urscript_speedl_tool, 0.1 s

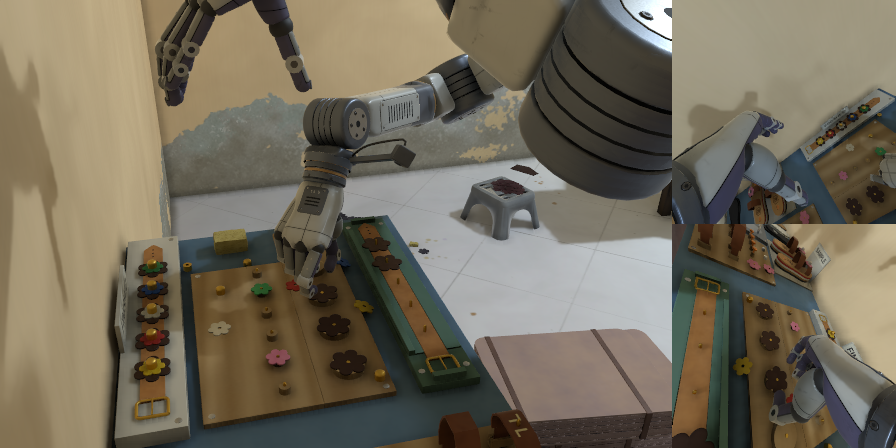R -28 522 778, 0 100 0, -37 0 -93, 28, tips 16 17 107, 16 77 108, 7 43 74, -10 40 66, -21 39 59. L -93 191 625, 0 100 0, 99 0 14, 96, tips 15 12 123, 21 -106 124, 4 -106 125, -13 -107 122, -28 -104 102. Base. Camera 546, -1 48 88, 100 1 0

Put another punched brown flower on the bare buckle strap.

speedl(in_tool([0.000, 0.004, 0.040, 0.00, 0.00, 0.00]), a=5) # right
rq_move(180) # right
set_thumb([0.000, 0.000, 0.000]) # right
set_index([0.000, 0.000, 0.000]) # right
set_middle([0.000, 0.000, 0.000]) # right
set_ring([0.000, 0.000, 0.000]) # right
set_little([0.000, 0.000, 0.000]) # right
speedl(in_tool([0.000, 0.000, 0.000, 0.00, 0.00, 0.00]), a=5) # left
rq_move(0) # left
set_thumb([0.000, 0.000, 0.000]) # left
set_index([0.000, 0.000, 0.000]) # left
set_middle([0.000, 0.000, 0.000]) # left
set_ring([0.000, 0.000, 0.000]) # left
set_little([0.000, 0.000, 0.000]) # left
set_base([0.000, 0.000, 0.00])
